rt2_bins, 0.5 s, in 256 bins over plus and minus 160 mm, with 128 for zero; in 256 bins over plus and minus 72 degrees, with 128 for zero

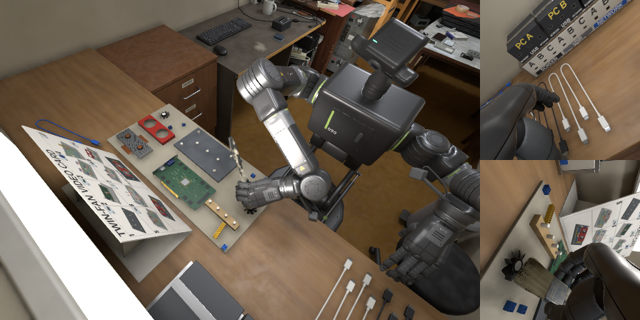R 508 -112 879, -22 -69 -69, 97 -26 -5, 33, tips 15 22 124, 21 71 125, 4 70 125, -13 67 122, -28 68 109. L 420 282 957, 0 0 -100, -100 0 0, 96, tips 15 12 123, 21 -106 124, 4 -106 125, -13 -107 122, -28 -104 102. Base. Camera 829 60 1531, -48 -33 -81, -66 75 9

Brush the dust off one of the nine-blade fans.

0 118 122 128 126 123 116 209 128 127 129 128 129 128 128 129 128 128 128 128 128 128 128 128 128 128 128 128 128 0 128 128 128 128 128 128 128 128 128 128 128 128 128 128 128 128 128 128
